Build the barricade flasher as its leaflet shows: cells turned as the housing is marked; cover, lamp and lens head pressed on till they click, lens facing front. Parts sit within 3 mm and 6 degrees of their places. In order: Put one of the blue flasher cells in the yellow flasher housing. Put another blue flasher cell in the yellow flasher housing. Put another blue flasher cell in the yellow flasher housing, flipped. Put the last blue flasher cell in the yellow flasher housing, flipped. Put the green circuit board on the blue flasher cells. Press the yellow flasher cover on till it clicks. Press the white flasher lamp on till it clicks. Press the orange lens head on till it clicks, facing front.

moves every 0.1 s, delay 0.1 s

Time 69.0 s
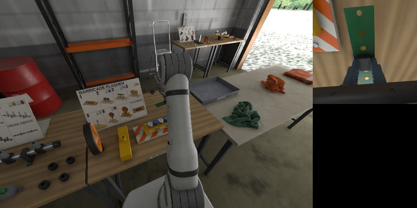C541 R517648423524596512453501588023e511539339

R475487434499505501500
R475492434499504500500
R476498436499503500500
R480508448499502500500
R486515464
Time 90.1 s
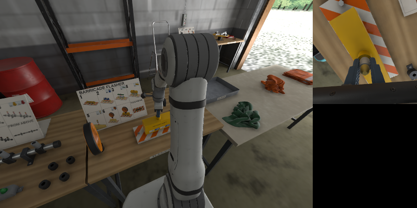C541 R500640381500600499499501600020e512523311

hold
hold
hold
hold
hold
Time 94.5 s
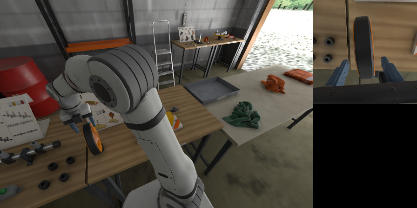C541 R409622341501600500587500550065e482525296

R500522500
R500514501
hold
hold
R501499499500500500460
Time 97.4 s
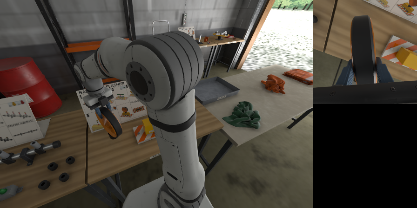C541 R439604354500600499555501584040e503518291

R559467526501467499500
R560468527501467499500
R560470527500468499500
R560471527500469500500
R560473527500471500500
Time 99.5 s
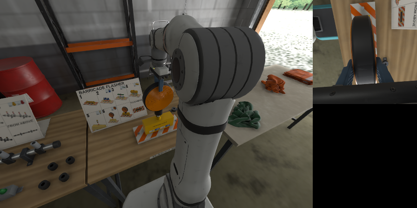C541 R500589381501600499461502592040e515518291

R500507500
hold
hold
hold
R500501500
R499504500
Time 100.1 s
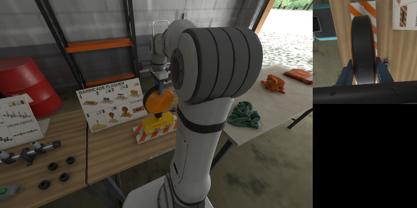C541 R500593381501600498461502592040e515518291

R499505500
R500505500
R501505499
R501505499
R500505500
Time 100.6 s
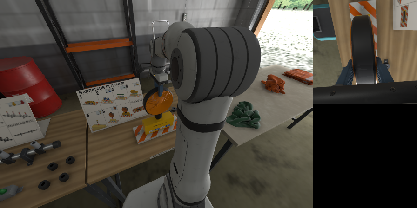C541 R500596381501600498461502592040e515518292

R500505500
R500505500
R500506499
R500507500
R500508500
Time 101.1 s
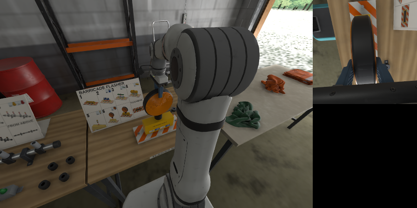C541 R500599381501600499461501592040e515518292

R500507500
R500508500
R500510500
R500511500
R500512500
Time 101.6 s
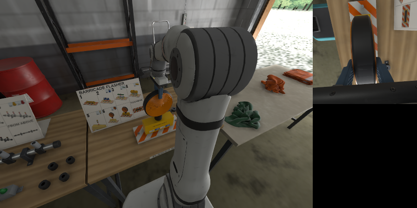C541 R500601381501600499461501592040e514518293

R500510500
R500512501
R499514501
hold
R499500501
hold
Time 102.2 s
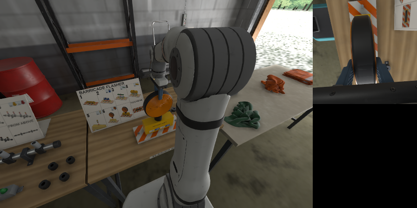C541 R500602381501600499461501592040e514518294

hold
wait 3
R500500500
R500499500
R500498500
hold
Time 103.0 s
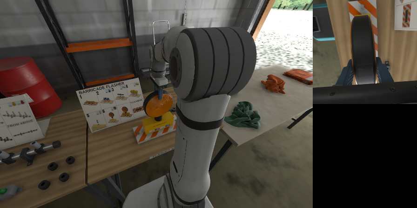C541 R500601381501600498461502592040e514518293

hold
R500498500500500501513
hold
hold
hold
R500495500
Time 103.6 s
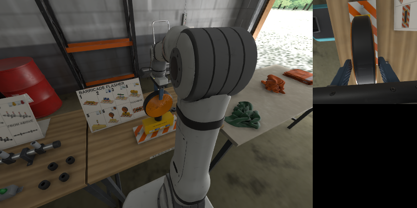C541 R500601381500600499461501592053e515518293

R500484500500500499500
R501472495500500499521
R503466486
R506465471500500500540
R510469455500500500540
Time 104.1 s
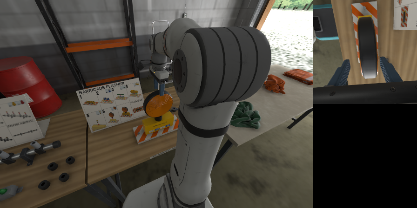C541 R501590377501600499461502592064e515517289

R512476443500500500540
R513483439499500500532
R511493446499500500500
R508504460
R504509476
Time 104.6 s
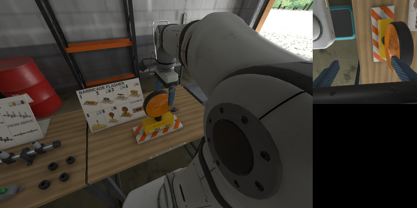C541 R506581351501600499461501592109e520517262

R502506490
hold
hold
hold
hold
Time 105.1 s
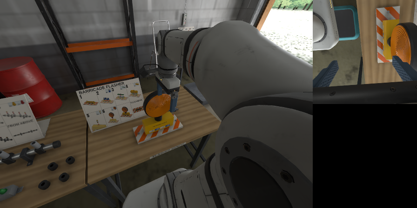C541 R507583347501600498461502592110e521518256

hold
hold
hold
hold
hold
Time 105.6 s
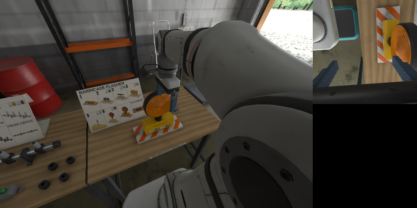C541 R507583347501600498461502592110e521518256

done
